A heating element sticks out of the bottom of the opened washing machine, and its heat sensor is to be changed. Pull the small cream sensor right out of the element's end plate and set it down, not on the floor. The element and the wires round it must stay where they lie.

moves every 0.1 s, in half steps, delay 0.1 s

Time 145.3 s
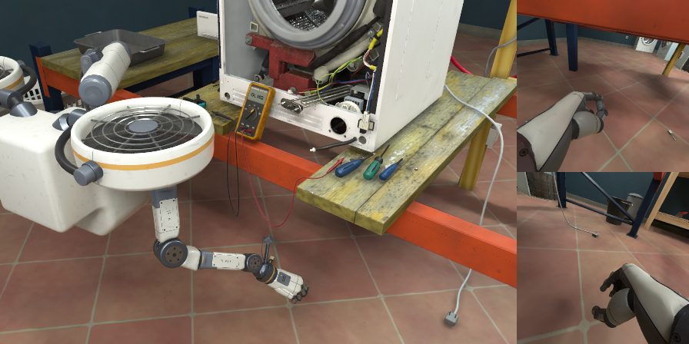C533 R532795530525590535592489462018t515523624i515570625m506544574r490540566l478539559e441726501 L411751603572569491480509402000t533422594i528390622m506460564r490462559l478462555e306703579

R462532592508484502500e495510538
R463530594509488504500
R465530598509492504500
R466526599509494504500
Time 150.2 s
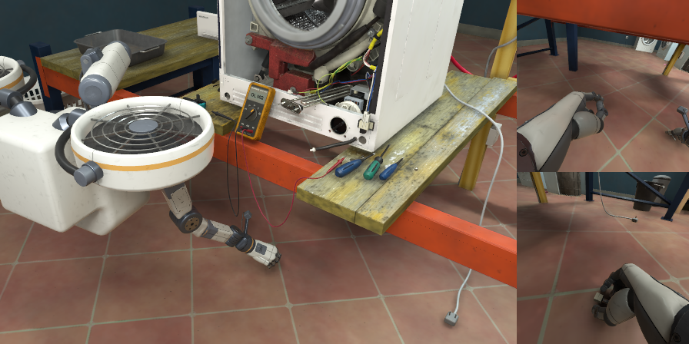C533 R516811587519586546594498465014t515527625i515568625m506543574r490540566l479539560e448726537 L411751603572569491480509402000t533422594i528390622m506460564r490462559l478462555e307703579

Rt500505500i500496500
Rt500504500i500496500
Rt500505500i500496500
Rt500505500i500496500
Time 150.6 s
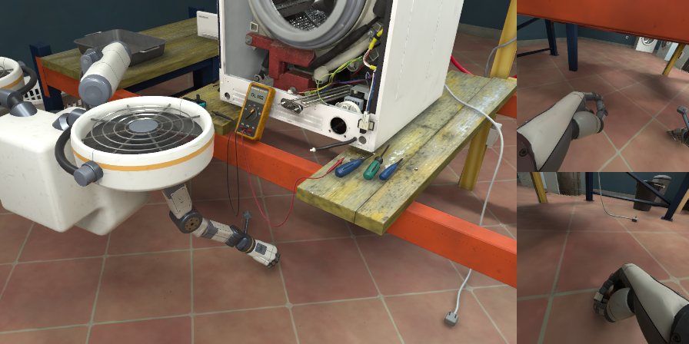C533 R516811587519586547594498465005t515533625i515563625m506543574r490540566l479539560e448726537 L411751603572569491480509402000t533422594i528390622m506460564r490462559l478462555e307703579

Rt500505500i500496500
Rt500501500i500499500
Rt501507498i501494498m500500499r500500499l500500499
Rt501513495i502488496m500500497r500500497l500500497
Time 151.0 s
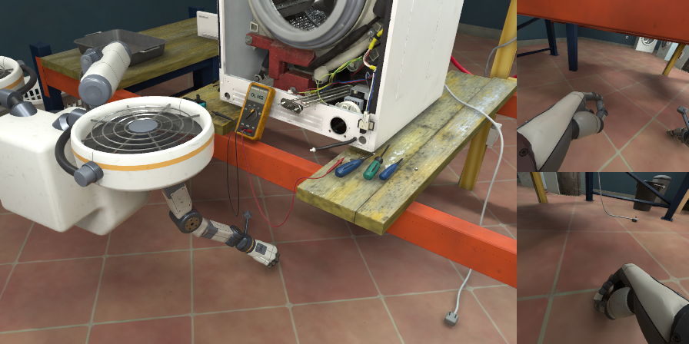C533 R516811587519586547594498465003t515535625i515562625m506544574r490540566l479539559e448726537 L411751603572569491480509402000t533422594i528390622m506460564r490462559l478462555e307703579

Rt502516494i503485495l501500497
Rm500500497r500500497
Ri502484495m500500497r500500497l501501498
Rt501509497i501488496m500500497l501500498
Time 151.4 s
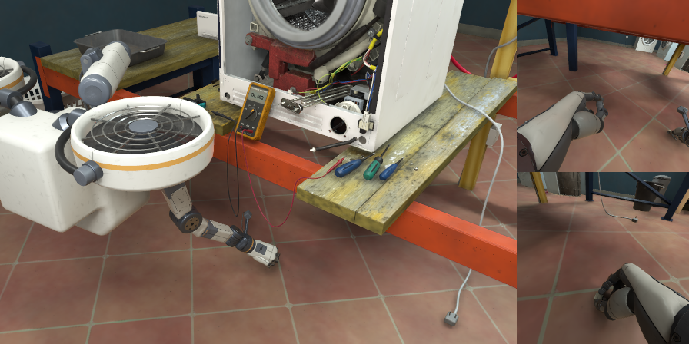C533 R516811587519586546594498465000t515537624i516561625m506544570r490540562l479540556e448726537 L411751603572569491480509402000t533422594i528390622m506460564r490462559l478462555e307703579

Rt500505499i500492498m500500497r500500497l500500498
Rm500500497l500500498
Ri501493498m500500497r500501497
Rt501508498m500500497l500501498
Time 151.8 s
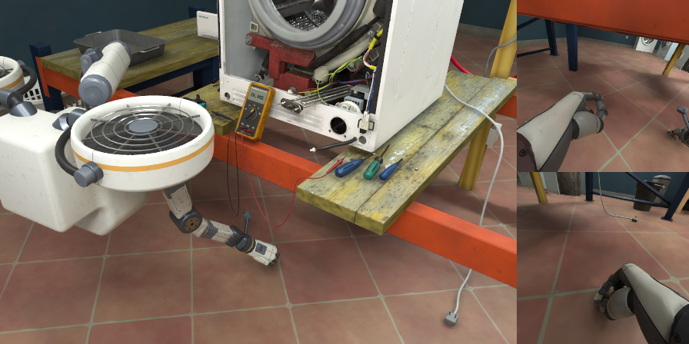C533 R516811587519586546594498465002t515536625i515561625m507544565r490541558l479540553e448726537 L411751603572569491480509402000t533422594i528390622m506460564r490462559l478462555e307703579

Rm500501498
hold
Rt501506498i501495498r500501500
R499500498t500502500i500498500m500499500
Rt500499500i500501500r500499500
R499500498t500497500i500503500r500499500
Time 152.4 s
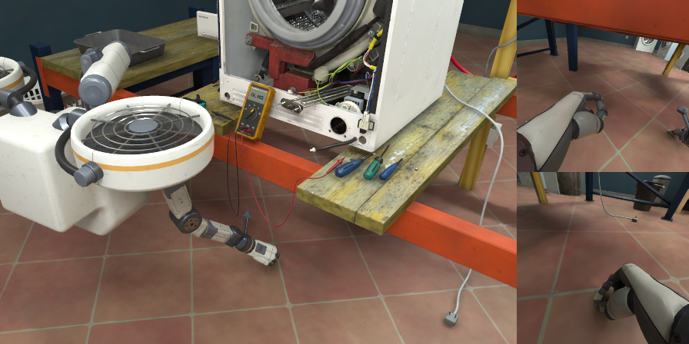C533 R516811587519586547594498465003t515535625i515562626m507544564r490542558l479541552e448726537 L411751603572569491480509402000t533422594i528390622m506460564r490462559l478462555e307703579

Rt500495500i500505500
R500502500t500493500i499505500m500500505r500500502l500499502e506500494
R501502502t500495500i499501500m500500504r500500506l500499505e512500493
R500504500i500499500m500500503
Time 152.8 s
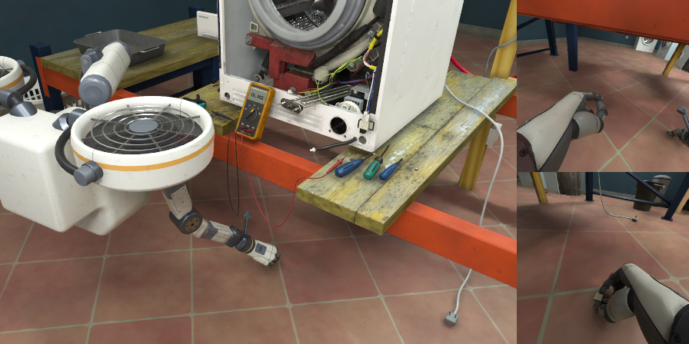C533 R515811587519586546594498465012t515529625i515567626m507544568r491540560l478540554e449726536 L411751603572569491480509402000t533422594i528390622m506460564r490462559l478462555e307703579

R500506500m500500502l500500504
Rr500500502l501499502
Rm500500502r500500502l500500502
Rt501501500m500500502
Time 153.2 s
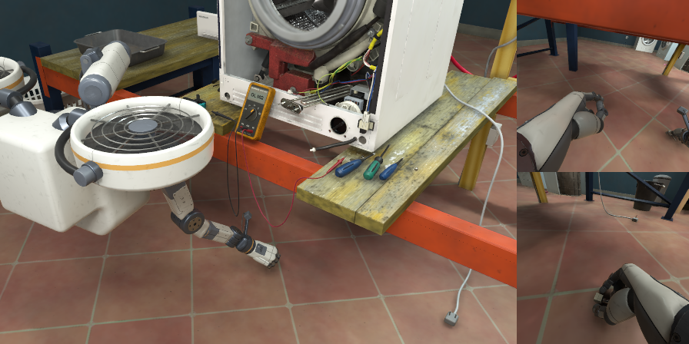C533 R516811587519586547594498465012t515527625i515566626m507543569r491540564l479539558e449726536 L411751603572569491480509402000t533422594i528390622m506460564r490462559l478462555e307703579

Rm500500502r500500502l500500501
Rt501502500m500500502
R497504502m499500502
R498502504m499500502
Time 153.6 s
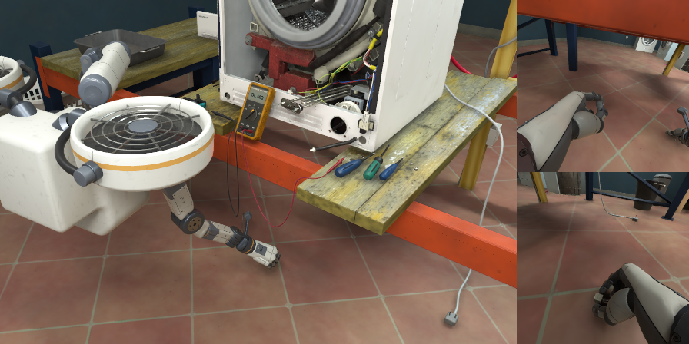C533 R516811586519586547594498466012t515527625i515566626m507543572r491540566l478539559e449726536 L411751603572569491480509402000t533422594i528390622m506460564r490462559l478462555e307703579

Rm500500502
Rt501502500
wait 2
Rt501506500i500494500
Rt501505500
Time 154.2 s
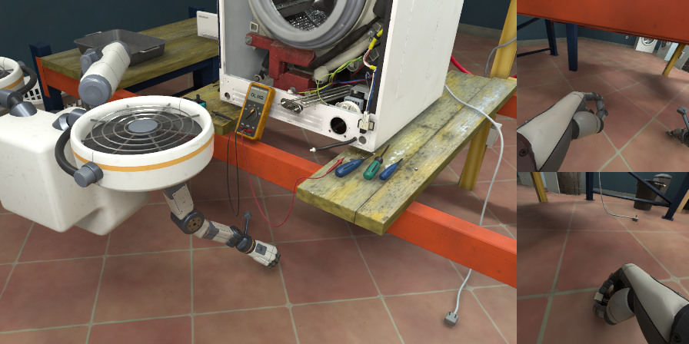C533 R516811587519586547594498466011t514528624i515566626m507543574r491540566l479539559e449726536 L411751603572569491480509402000t533422594i528390622m506460564r490462559l478462555e307703579

Rt501506500i501494500
Rt501507500i501493500
hold
Rt501508499i500493499
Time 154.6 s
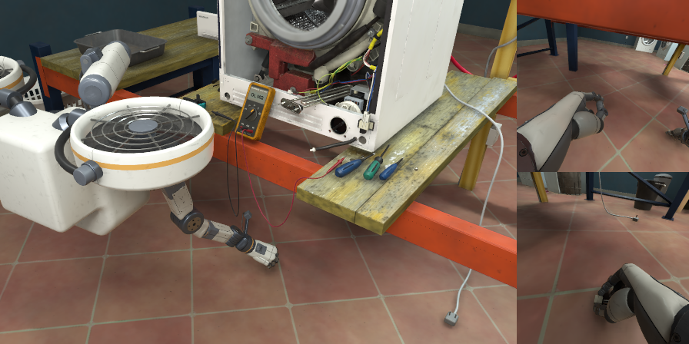C533 R515811587519586547594498466006t513529625i516558626m507543574r491540566l479539559e449726536 L411751603572569491480509402000t533422594i528390622m506460564r490462559l478462555e307703579

Rt502508498
Rt503513496i502491496m500500498r499500498l500500499
Rt503519494i503486494m500500497r499500497l501500497
Rt503520494i503485494m500500497
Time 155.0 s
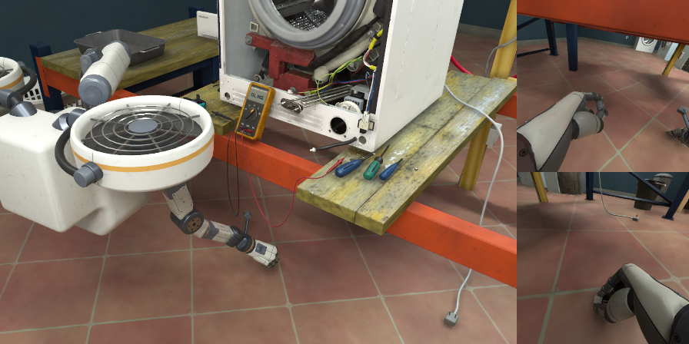C533 R515811587518586547594499466004t514530625i517555625m507543572r490540565l479539558e449726536 L411751603572569491480509402000t533422594i528390622m506460564r490462559l478462555e307703579

Rm500500497r500500497l501501497
Rt503519495m500500497r500500497
Rm500500497l501500498
Rm500500497r500500497l500500498
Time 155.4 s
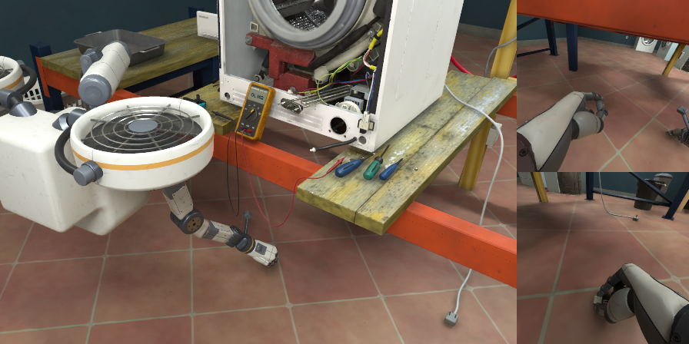C533 R515811587518586547594499466004t513530625i518554625m507543569r490540562l479540555e449726536 L411751603572569491480509402000t533422594i528390622m506460564r490462559l478462555e307703579

hold
Rm500500497r500501497l500500498
hold
Rm500501497r500501498l500501498
hold
R500502500t503518495i501487495r500501498
R501498497
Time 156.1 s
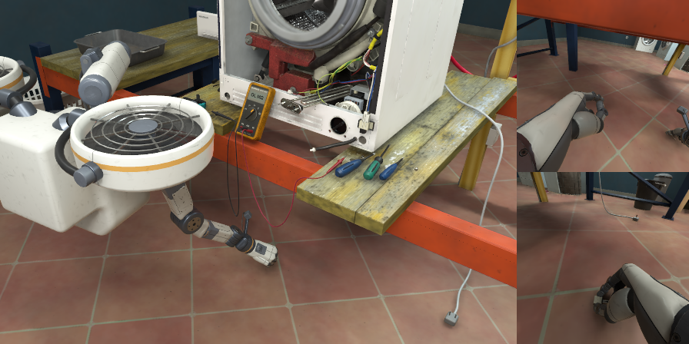C533 R515811587518586547594499466004t513530625i518554625m507544563r490541557l478541552e449726536 L411751603572569491480509402000t533422594i528390622m506460564r490462559l478462555e307703579

R501494497t503517495i501488495m500501499r500501499l500501499
R501490497t502516496r500501499
R498486497t502511497i501491497
R497486495t501508498i500494498m500500501r500501501l501500501e488504484
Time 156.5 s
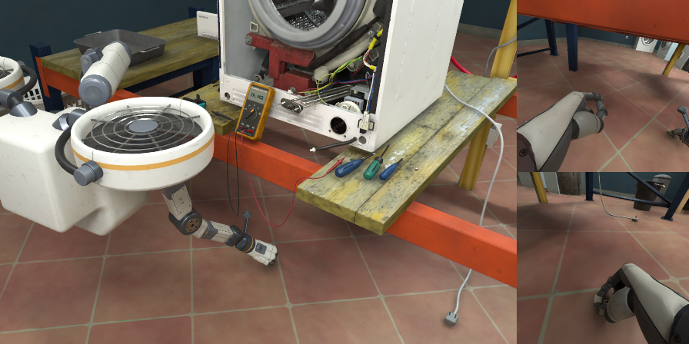C533 R515810587519586547594498465004t514531625i517555626m507545563r490542556l478542551e447726535 L411751603572569491480509402000t533422594i528390622m506460564r490462559l478462555e307703579

R498490497m500499502r500500502l501499502
Rt501507498i501492497m500499503r500499502
Rr500499502l500499502
hold
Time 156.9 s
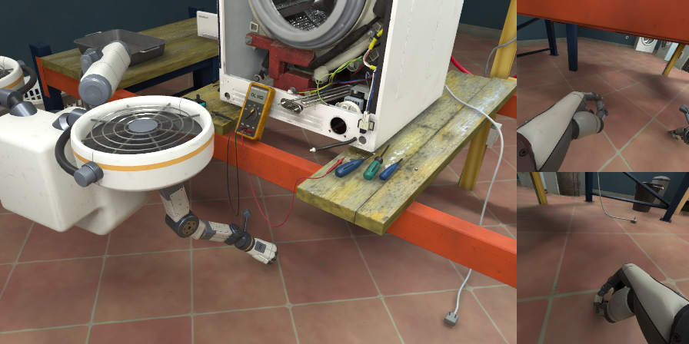C533 R515808586519586546594498465004t514531625i516556626m507544564r490542558l479541552e445727533 L411751603572569491480509402000t533422594i528390622m506460564r490462559l478462555e307703579

hold
R507498480499498498500
R515494454499496498500t500508498i501493498m500500501
R522490427498494497500
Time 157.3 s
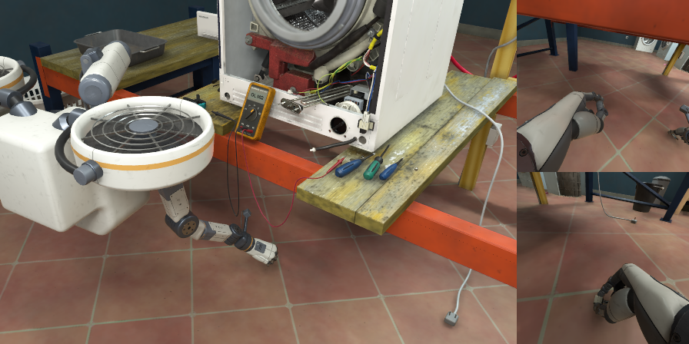C533 R515808585519587546594497466005t514530625i516556625m507544565r490542559l478540553e445727532 L411751603572569491480509402000t533422594i528390622m506460564r490462559l478462555e307703579

R525486409495494496500
R524480395495494496500
R520474397495494496500
R524470402495496496500
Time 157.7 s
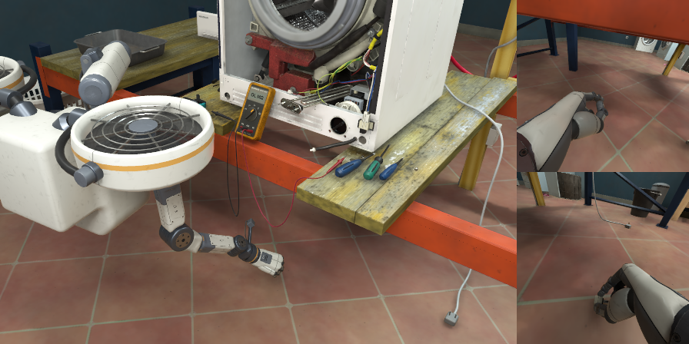C533 R520805565519587545595494470005t513530625i516556626m507544566r490542559l478540554e443728516 L411751603572569491480509402000t533422594i528390622m506460564r490462559l478462555e307703579

R530468406494498497500e517480411
R536466404494504497500e519476422
R536466404494512497500e516476437
R537468406494518497500
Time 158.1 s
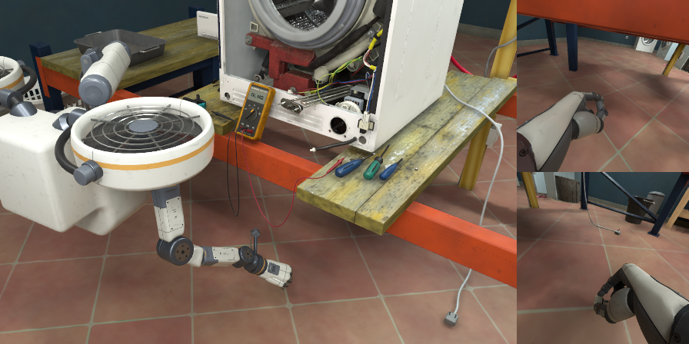C533 R527798541522589540595490470005t513530625i516556626m507544566r490542559l478540554e446723494 L411751603572569491480509402000t533422594i528390622m506460564r490462559l478462555e307703579

R537466406492520498500
R535464405492522498500
R528462409493524500500
R521456406496526500500
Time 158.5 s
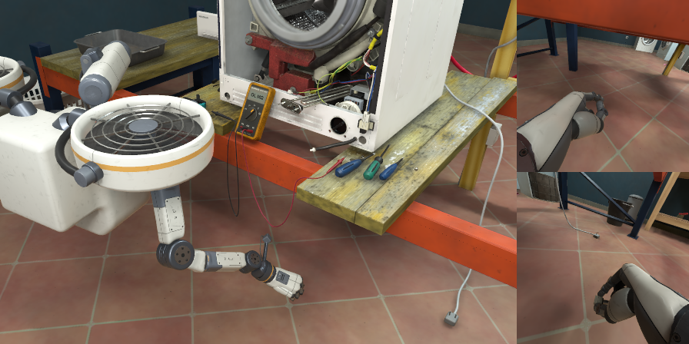C533 R534792523528591532590487458005t513530625i516556626m507544566r490542559l478540554e447720487 L411751603572569491480509402000t533422594i528390622m506460564r490462559l478462555e307703579

R515448407497528499500e495472456
R507444410499530498500e488474460
R502440413501532497500e481476467
R496436414502534496500e475478470
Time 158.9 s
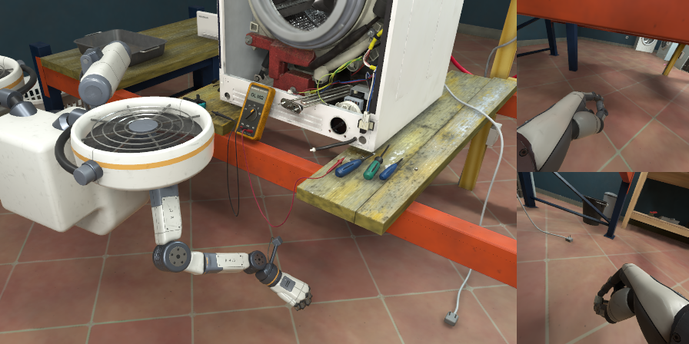C533 R538779499535591522577486438005t513530625i516556626m507544566r490542559l478540554e444713477 L411751603572569491480509402000t533422594i528390622m506460564r490462559l478462555e307703579

R493434418501534495500t500508498i501492497e476480475
R491430422501532495500t500510498i502491497e475480478
R490426424500532493500t500511497i502490496m500500499r499500499l501501499e479480480
R489424427500532493500t501512497i502489496m500500498r499501498
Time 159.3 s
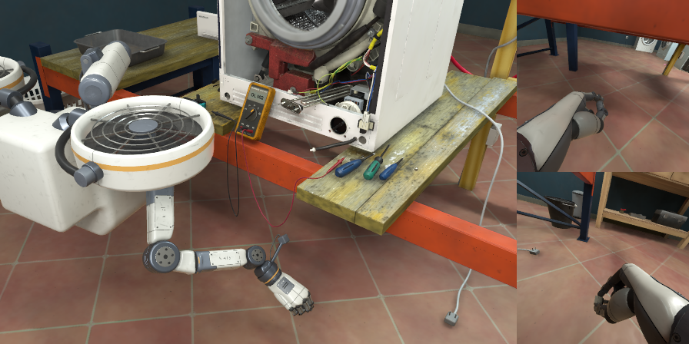C533 R537766483542590515561484422004t512530625i516556626m507544566r490542559l478540554e440709472 L411751603572569491480509402000t533422594i528390622m506460564r490462559l478462555e307703579

R491422431500530493500t502513497i502488496m500500497l500501498
R492414435499528491500t503514496i502487495m500501498r500501498
R495412445498526489500m500501498
R502408452498522489500t502512497i501488496e501498497
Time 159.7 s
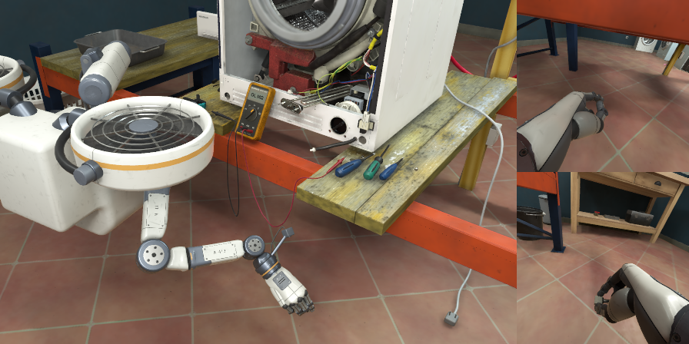C533 R535746466550586503538481409004t512531625i517555626m507545564r490543557l478542552e436704468 L411751603572569491480509402000t533422594i528390622m506460564r490462559l478462555e307703579

R509404460497518490500t502514496i501488495
R516400468497514488500i502487495
R520398474498512485500t502512497i502489496e527498498
R522400478497510483500t502508498i501492497e534506506
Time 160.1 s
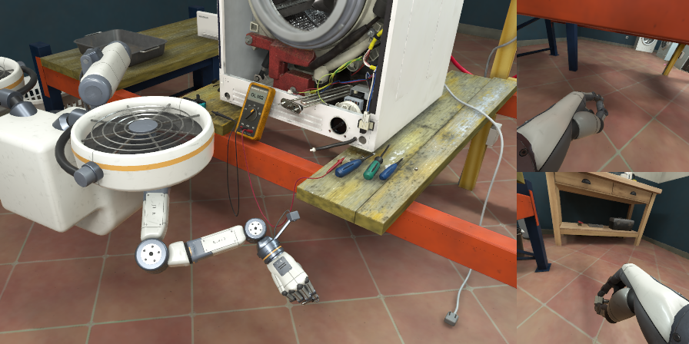C533 R538724457557582495524477406004t511531625i516555626m507545563r490543556l478542551e440704467 L411751603572569491480509402000t533422594i528390622m506460564r490462559l478462555e307703579

R522400478496510481500t503507499i501494498m500499502r500500501l501500501e538498501
R522398478496510481500i501493498m500499503r500499502l501499502e540486493
R523398480496508481500e541478490
R521400481497508483500t501508498m500500502r500499502e543476491
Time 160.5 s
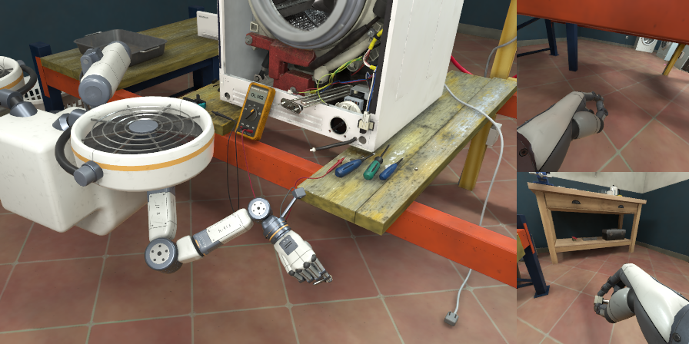C533 R544702452567573488514472405005t513530625i516556626m507544565r490542558l479541553e448701466 L411751603572569491480509402000t533422594i528390622m506460564r490462559l478462555e307703579

R521400481499508482500e546472491
R522398482500506484500e551472495
R521398488501504486500e563480509
R526400501505498492500
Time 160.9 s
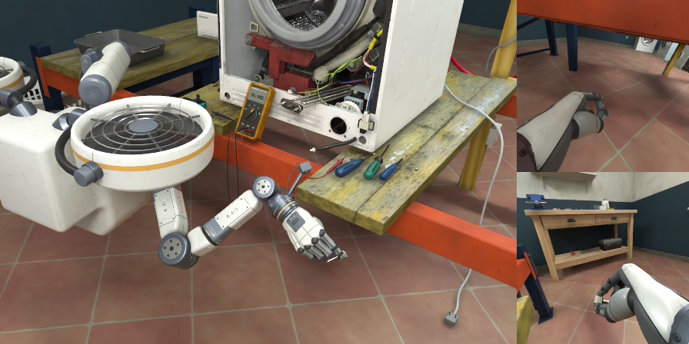C533 R549679447575565484506470405005t513531625i516556626m507544566r490541559l479541553e460696466 L411751603572569491480509402000t533422594i528390622m506460564r490462559l478462555e307703579

R532406518509490499500
R540418544509480504500
R543438561510472508500i501492497
R541454569509466511500
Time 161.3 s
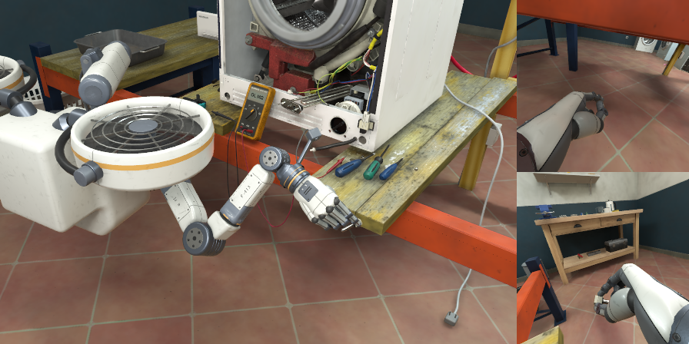C533 R555662452576565494513476404005t513531625i516556626m507544566r490541559l479541553e472688468 L411751603572569491480509402000t533422594i528390622m506460564r490462559l478462555e307703579

R535468570509466511500t501509498i502490497r500500499e541460515
R530484570507466512500t501511497i502490496m500500499r500501499l500500499e528470511
R524502567505466513500t501510498i502491497
R519514563504466514500t501511497i501490496m500500498r500501499l500501499
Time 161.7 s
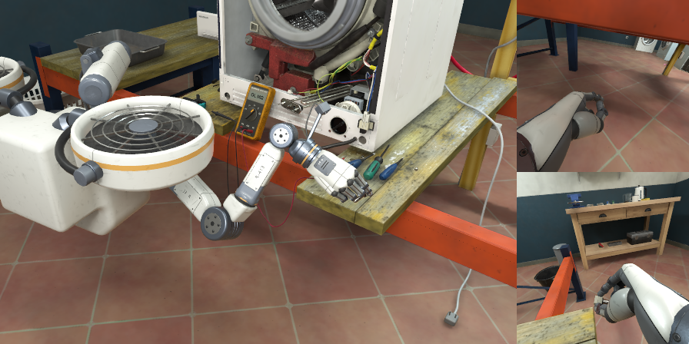C533 R563655468568571516538484409004t512530625i517555626m507545566r490542559l478541553e481680471 L411751603572569491480509402000t533422594i528390622m506460564r490462559l478462555e307703579

R513522562502468515500t502508498i501493498m500500499
R510524559500468516500m500500501l501500501
R505526555499466517500r500499501
R500528551496468516500
